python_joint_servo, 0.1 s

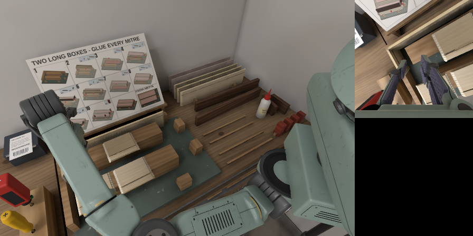R joints -46 103 68 77 81 98 40, 831 31 163, 21 -17 -96, -95 -28 -16, 34. Torso joints 599. Base. Camera 414 300 693, 19 -67 -71, -96 -27 -1
arm.servo_j([-0.807, 1.793, 1.188, 1.336, 1.409, 1.717, 0.694])
arm.gripper.move(0.034)
torso.move(0.599)
base.move(0.000, 0.000, 0.000)

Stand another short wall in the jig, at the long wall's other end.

arm.servo_j([-0.955, 1.683, 1.102, 1.621, 1.411, 1.606, 0.863])
